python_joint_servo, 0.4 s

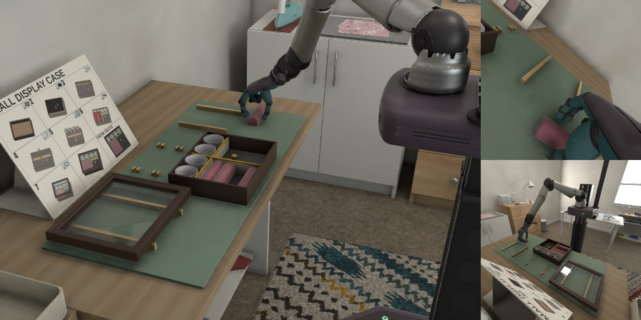R joints 36 76 -11 72 -83 -35 56, 577 -338 835, 7 0 -100, 100 5 7, 45, tips 15 17 125, 24 77 126, 7 77 126, -9 40 66, -21 40 59. Torso joints 818. Base. Camera 55 1248 1599, 30 -82 -49, -94 -34 0
arm.servo_j([0.620, 1.320, -0.196, 1.261, -1.454, -0.606, 0.974])
arm.gripper.move(0.045)
arm.move_thumb(0.015, 0.017, 0.125)
arm.move_index(0.024, 0.077, 0.126)
arm.move_middle(0.007, 0.077, 0.126)
arm.move_ring(-0.009, 0.040, 0.066)
arm.move_little(-0.021, 0.040, 0.059)
torso.move(0.818)
base.move(0.000, 0.000, 0.000)

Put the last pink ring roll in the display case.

arm.servo_j([0.620, 1.321, -0.196, 1.261, -1.452, -0.605, 0.971])
arm.gripper.move(0.032)
arm.move_thumb(0.015, 0.023, 0.125)
arm.move_index(0.024, 0.070, 0.126)
arm.move_middle(0.007, 0.071, 0.126)
arm.move_ring(-0.010, 0.040, 0.066)
